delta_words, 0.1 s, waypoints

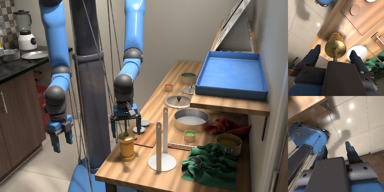R -345 635 949, 0 100 0, -50 0 -87, 59. L -88 614 1001, 0 100 0, 98 0 18, 94. Base. Camera 740, -1 41 91, 100 2 0

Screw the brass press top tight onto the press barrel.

R near 1 tipaway 0 L up 19 near 1 B500500500
